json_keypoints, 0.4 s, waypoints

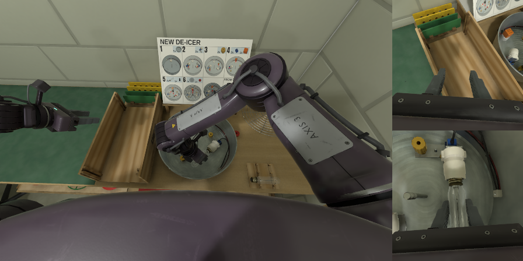R 366 -15 43, 12 -41 -91, -69 -69 21, 31. L 426 404 250, 56 -32 -77, -50 -87 0, 46. Base. Camera 121 8 686, 51 1 -86, 3 -100 0
{"right": {"points": [351.3, 34.0, 151.3, 383.5, 2.8, 37.2, 348.4, -32.0, 48.0]}, "left": {"points": [359.5, 442.8, 342.4, 409.9, 375.9, 250.3, 442.8, 432.8, 250.5]}, "base": [0.0, 0.0, 0.000]}

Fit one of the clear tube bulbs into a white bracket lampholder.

{"right": {"points": [327.5, 9.1, 153.9, 383.4, 0.7, 45.5, 350.3, -32.4, 41.2]}, "left": {"points": [359.8, 442.4, 342.4, 410.2, 375.7, 250.3, 443.1, 432.6, 250.5]}, "base": [-0.1, -0.6, 0.000]}
